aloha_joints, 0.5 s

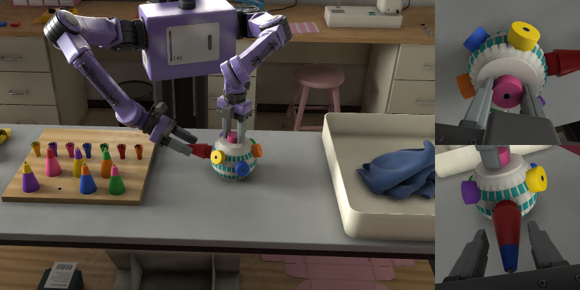R joints 129 46 22 114 71 -24 37, 533 -120 78, 43 79 -44, 88 -48 0, 55. L joints 105 1 72 51 80 104 142, 601 0 133, 0 0 -100, -79 -62 0, 40. Torso joints 627. Base. Camera 1866 -440 940, -81 25 -53, 29 96 0
[1.840, 0.020, 1.250, 0.892, 1.403, 1.820, 2.476, 0.43, 2.244, 0.797, 0.389, 1.987, 1.233, -0.421, 0.651, 0.59, 0.627, 0.000, 0.000, 0.000]

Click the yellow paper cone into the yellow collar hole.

[1.831, 0.013, 1.248, 0.885, 1.403, 1.815, 2.478, 0.34, 2.716, 0.355, -0.074, 1.945, 0.942, -0.835, 1.455, 0.59, 0.627, 0.000, 0.000, 0.000]
